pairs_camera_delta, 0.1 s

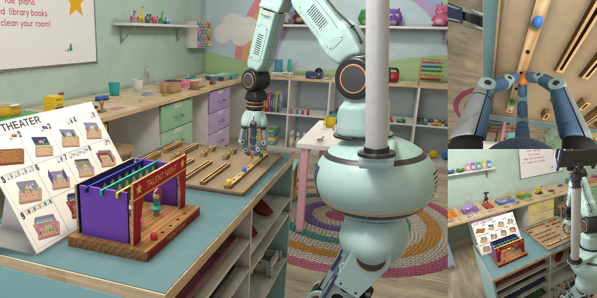R 101 8 1624, -3 97 26, -81 -17 56, 12, tips 0 -14 147, 13 8 147, -11 6 146. Base. Camera 476, 2 -97 -25

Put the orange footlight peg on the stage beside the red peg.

position x=-13 y=-8 z=-42 rotation rx=+0.3 ry=-0.1 rz=+0.6 grip=-12 thumb thumb_x=+0 thumb_y=+5 thumb_z=-2 index index_x=-5 index_y=-3 index_z=-3 middle middle_x=+4 middle_y=-2 middle_z=-2 | base forward=+0 left=+0 turn_left=+0.0
